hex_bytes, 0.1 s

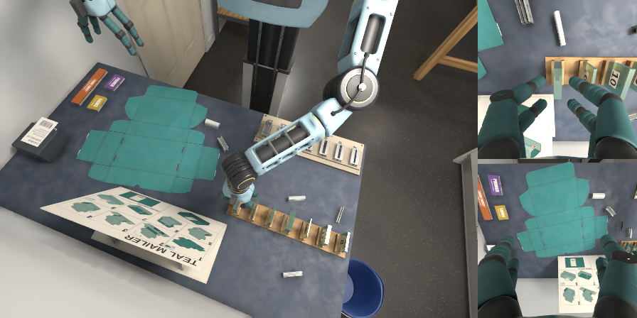R -324 420 550, 0 100 0, 94 0 -35, 112, tips 19 -66 131, 19 66 131, -19 66 131, -19 -66 131. L 10 711 206, 0 100 0, 94 0 -35, 29, tips 19 23 131, 19 -23 131, -19 -23 131, -19 23 131. Base. Camera 830, 2 90 43, 100 -2 0

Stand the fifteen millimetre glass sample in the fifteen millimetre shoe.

7FD7FB80280080080000080080080080080080080080080080080080080C80284E800800800BCA800800800800800800800800800800800800800800800
